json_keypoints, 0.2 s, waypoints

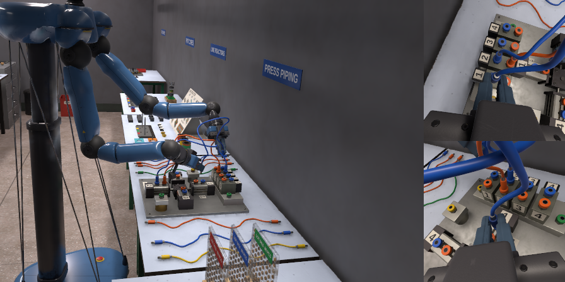R 576 -162 943, 56 62 -55, 74 -68 0, 12. L 684 -30 976, 19 -62 -76, -96 -30 0, 12. Base. Camera 464 -1783 1559, 9 95 -29, 99 -8 7
{"right": {"points": [508.7, -235.7, 1008.6, 564.7, -150.8, 943.0, 588.2, -172.4, 942.9]}, "left": {"points": [660.7, 44.6, 1066.4, 668.7, -35.0, 975.5, 699.2, -25.6, 975.6]}, "base": [0.0, 0.0, 0.000]}

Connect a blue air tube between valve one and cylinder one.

{"right": {"points": [519.1, -223.3, 990.7, 579.7, -142.5, 925.1, 594.4, -156.0, 925.1]}, "left": {"points": [663.4, 33.3, 1046.9, 677.7, -44.5, 956.1, 697.1, -38.4, 956.2]}, "base": [0.1, 0.0, 0.000]}
